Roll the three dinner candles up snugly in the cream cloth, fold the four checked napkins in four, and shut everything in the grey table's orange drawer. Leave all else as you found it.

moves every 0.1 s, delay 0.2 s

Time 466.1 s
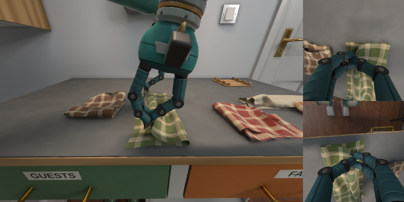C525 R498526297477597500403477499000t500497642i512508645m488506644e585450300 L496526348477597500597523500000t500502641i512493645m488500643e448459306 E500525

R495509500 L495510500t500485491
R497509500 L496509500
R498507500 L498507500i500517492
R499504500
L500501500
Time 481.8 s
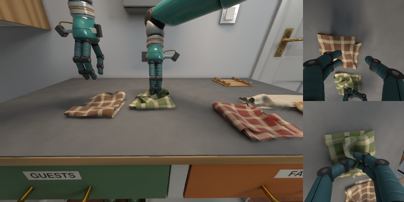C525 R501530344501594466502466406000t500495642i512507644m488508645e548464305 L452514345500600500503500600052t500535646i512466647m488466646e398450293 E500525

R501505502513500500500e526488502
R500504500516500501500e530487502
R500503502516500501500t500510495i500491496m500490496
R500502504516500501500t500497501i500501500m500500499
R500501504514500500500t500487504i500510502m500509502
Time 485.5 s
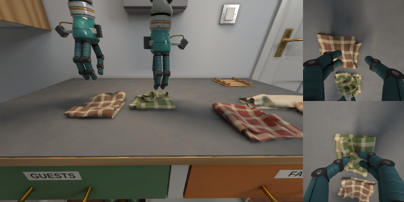C525 R504522341499600502519502402021t500481646i512519647m488520647e570450304 L452514345500600500503500600052t500535646i512466647m488466646e398450293 E500525

hold
hold
R501502499500502500500t500492500i500508500m500508500
R503504498500505500500t500488500i500512500m500511500
R504506498500507500500m500510500
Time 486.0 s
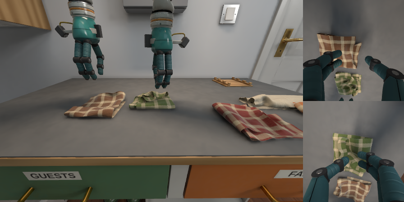C525 R504521339500600500525500403019t500481645i512517647m488518646e571450304 L452514345500600500503500600052t500535646i512466647m488466646e398450293 E500525

R505507498500508500500
R505508498500508500500
R505508498501508500500
R504508498501506500500
R503509499500504500500
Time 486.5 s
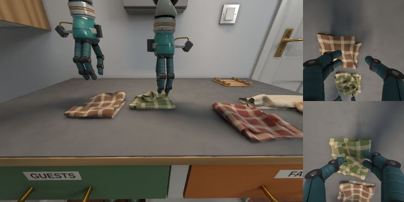C525 R506523338500600501514501401041t500470645i512528647m488528647e573451304 L452514345500600500503500600052t500535646i512466647m488466646e398450293 E500525

R502510500e500502500
R502511500500501500500
R501511501
R501512501
R500509502
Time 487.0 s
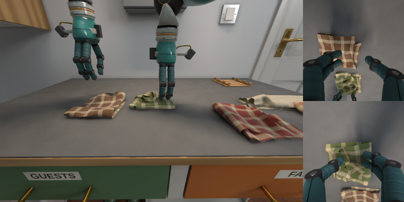C525 R508528338500600501506501400042t500470645i512529647m488529647e574452304 L452514345500600500503500600052t500535646i512466647m488466646e398450293 E500525

R500507501
R500506501
R500505501t500497500i500503500m500503500
R500503502
R500501503500501500500t500496500i500505500m500505500
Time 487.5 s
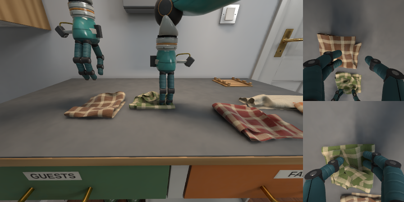C525 R508534338500600501505501400042t500470645i512529647m488529647e574455304 L452514345500600500503500600052t500535646i512466647m488466646e398450293 E500525

R501501503t500495500i500506500m500506500
R501501503t500494500i500506500m500506500
R500501503500501500500t500493500i500508500m500508500
R500501503t500493500i500508500m500508500
R500501503t500492500i500509500m500509500
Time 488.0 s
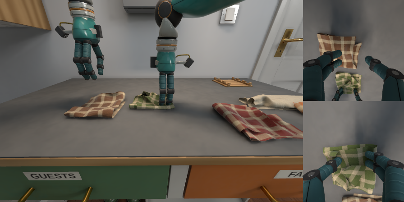C525 R509534340500600501505501400053t500464645i512534646m488534646e573456304 L452514345500600500503500600052t500535646i512466647m488466646e398450293 E500525

R500501503499501500500t500492500i500510500m500509500
R500501503t500492500i500510500m500508500
R501501503t500492500i500511500m500509500
R501501503i500509500
R500501503t500492500i500511500m500507500
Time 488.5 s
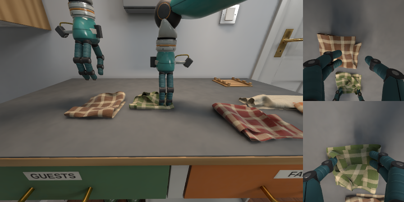C525 R508534341500600500503500400074t500454645i512544646m488545646e572457305 L452514345500600500503500600052t500535646i512466647m488466646e398450293 E500525

R500501503t500493499
R500501503500501500500t500490499i500510499m500506499
R500501504
R500501503i500509499m500502500
R500500503t500501501m500499501
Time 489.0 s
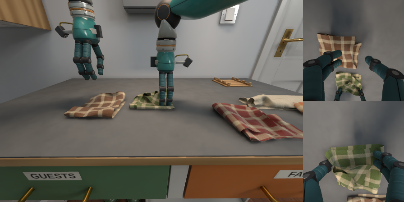C525 R509534343500600500502500400090t500447645i512553646m488554646e572457305 L452514345500600500503500600052t500535646i512466647m488466646e398450293 E500525

R501500503t500501501i500506500m500500501
R501500503
R500500503t500497500i500504499m500503500
R500500503500501500500i500502500
R500500503i500499500
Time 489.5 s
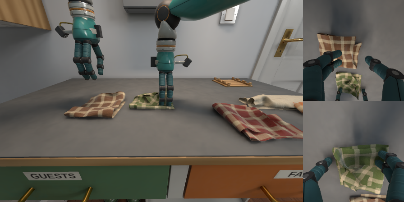C525 R509534345500600500502500400100t500443645i512563646m488557646e571458305 L452514345500600500503500600052t500535646i512466647m488466646e398450293 E500525

Ri500496501
R500500501t500503500i500493501m500496500
R500496500t500504500i500493501
R500492500t500503501i500497501m500497501
R500488500t500510501i500492501m500492501
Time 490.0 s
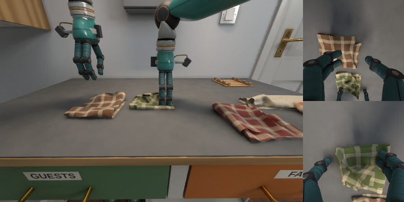C525 R509534346500600500501500400102t500441645i512561646m488559646e570458305 L452514345500600500503500600052t500535646i512466647m488466646e398450293 E500525

R500487500t500504500i500494500m500495500
R499487498499498500500t500507500i500489500m500489500e499490500
R499488494498496499500t500506499i500491499m500496499
R498488489497493499500i500496500m500495500
R497488486496491500500t500497500i500499500m500498500
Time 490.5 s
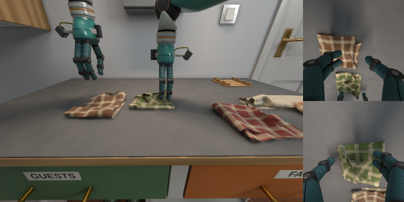C525 R509529346500600500502500400086t500449646i512552647m488551647e571454305 L452514345500600500503500600052t500535646i512466647m488466646e398450293 E500525

R497489485495490500500t500504500i500493500m500491500
R497490485496490499500t500499500i500498500m500498500
R497492486496491499500t500504500i500497500m500497500
R498493490497493500500t500501500i500501500m500502500
R499496495498496500500i500501500m500502500
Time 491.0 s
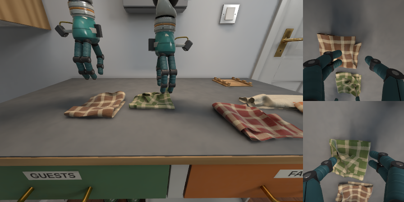C525 R507522338502600493518493402071t500454646i512543647m488542647e571451304 L452514345500600500503500600052t500535646i512466647m488466646e398450293 E500525

hold
hold
R499503495499499500500
R497505489497497499500
R496506485496496499500
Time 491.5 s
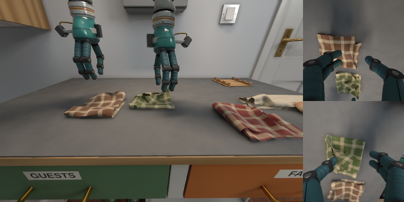C525 R507520335503599490525490404072t500455646i512543647m488544647e571451304 L452514345500600500503500600052t500535646i512466647m488466646e398450293 E500525

R495506483496496499500e496501501
R496507483496496499500e496501501
R496508484496496499500
R497508488497497499500
R498508491498498499500
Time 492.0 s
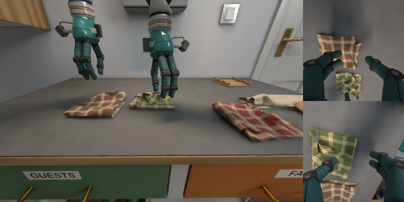C525 R506528325505599484531484406072t500455646i512543647m488544647e570457302 L453519341500600500503500600052t500535646i512466647m488466646e399456290 E500525

R499509495
R500510498
R500510499
R500509499
R500508499
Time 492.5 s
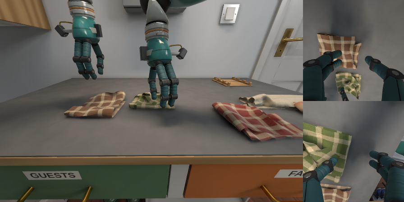C525 R504528323507598481534479408072t500455646i512543647m488544647e568455305 L452514345500600500503500600052t500535646i512466647m488466646e398450293 E500525

R500507501500499500500
R498504504
R497501507500499500500
R496501508
R496501509500498500500
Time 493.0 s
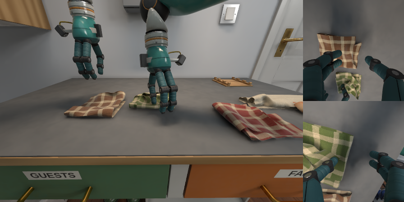C525 R504532323507598481535480408070t500456645i512543647m488544647e567457305 L452513345500600500503500600052t500535646i512466647m488466646e398450293 E500525

R496501509t500498500
R496501509500498500500t500497500
R495501509
R495501509500498500500
R496501509t500496500
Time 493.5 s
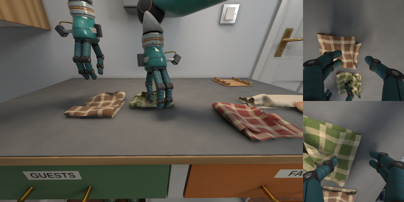C525 R502532328508598481537480409070t500457645i512543647m488544647e563458306 L452514345500600500503500600052t500535646i512466647m488466646e398450293 E500525

R496500509499499500500e489499500
R496501510499498500500t500496500
R495501510t500496500
R496501509500499500500
R496501509500498500500
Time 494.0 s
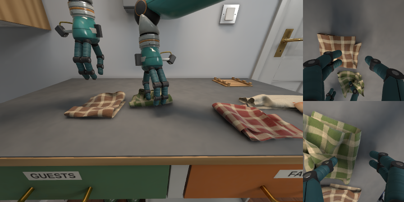C525 R500532332508598481539479410072t500455645i512543647m488544647e558459306 L452514345500600500503500600052t500535646i512466647m488466646e398450293 E500525

R496501509
R496501508500499500500
R497501505
Rt500497501
R500501501
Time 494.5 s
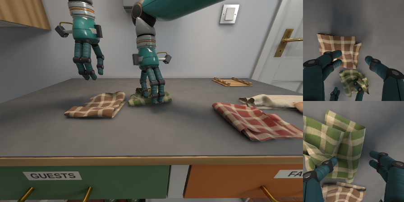C525 R497532337508598481542479412072t500455645i512543647m488544647e553460306 L452514345500600500503500600052t500535646i512466647m488466646e398450293 E500525

hold
hold
R502501497500500499500
R504501493500501499500
R505502491
R505502490499502500500
